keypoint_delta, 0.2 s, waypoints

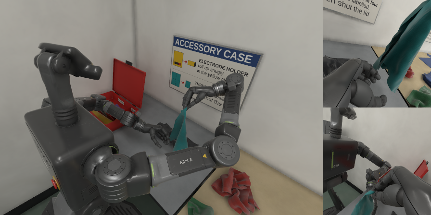R 130 376 577, -51 82 -26, -82 -37 43, 0, tips 13 46 125, 21 53 126, 4 51 128, -13 47 122, -28 49 109. L 42 600 570, 51 51 -70, -81 -1 -59, 37, tips 15 -21 125, 21 -72 125, 4 -73 126, -12 -73 122, -27 -76 110. Base. Camera 1559, 3 55 83, 100 -5 0

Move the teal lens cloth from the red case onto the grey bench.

R500500500500500500500500500t505522491i498485494m501491495r500500500l500500500 L508500503497499497504499502t500500500i500500500m500500500r500500500l500500500 B500500500
